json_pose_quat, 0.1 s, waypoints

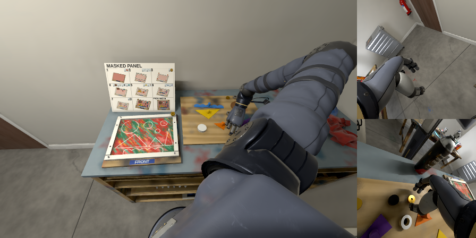R 181 -572 917, 0 0 -100, -28 96 0, 38, tips 15 20 124, 24 73 125, 6 73 126, -10 40 66, -21 39 60. L 542 403 1183, -7 -3 -100, -85 -52 8, 52, tips 15 -13 124, 24 -80 125, 6 -80 125, -10 -40 66, -21 -40 59. Base. Head -46 49. Camera 104 -56 1498, 46 -47 -75, -72 -70 0
{"right": {"position": [0.181, -0.572, 0.917], "rotation": [0.000, 0.143, -0.990, -0.001], "gripper": 0.038, "thumb": [0.015, 0.020, 0.124], "index": [0.024, 0.073, 0.125], "middle": [0.006, 0.073, 0.126], "ring": [-0.010, 0.040, 0.066], "little": [-0.021, 0.039, 0.060]}, "left": {"position": [0.542, 0.403, 1.183], "rotation": [0.031, 0.872, -0.488, -0.022], "gripper": 0.052, "thumb": [0.015, -0.013, 0.124], "index": [0.024, -0.080, 0.125], "middle": [0.006, -0.080, 0.125], "ring": [-0.010, -0.040, 0.066], "little": [-0.021, -0.040, 0.059]}, "base": [0.000, 0.000, 0.000], "head": [-0.802, 0.855]}

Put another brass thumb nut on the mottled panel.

{"right": {"position": [0.181, -0.572, 0.899], "rotation": [0.000, 0.143, -0.990, 0.000], "gripper": 0.032, "thumb": [0.015, 0.024, 0.124], "index": [0.024, 0.070, 0.125], "middle": [0.006, 0.071, 0.125]}, "left": {"rotation": [0.026, 0.873, -0.488, -0.017], "index": [0.024, -0.081, 0.125], "ring": [-0.010, -0.040, 0.065]}, "head": [-0.800, 0.855]}
